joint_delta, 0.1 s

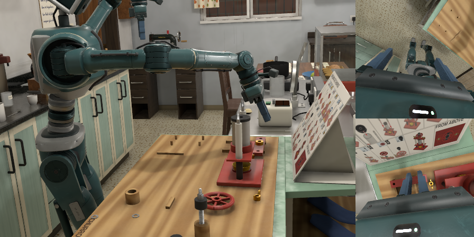R joints 92 25 -104 47 -97 65 -134, 699 -288 1030, 36 -14 -92, -36 -93 1, 16. L joints 143 43 -103 114 -45 98 -111, 316 157 1295, 0 0 -100, 0 -100 0, 110. Torso joints 484. Base. Camera 243 -1668 1442, 11 96 -27, 99 -13 -6

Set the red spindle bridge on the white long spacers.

R500499499501499500502500
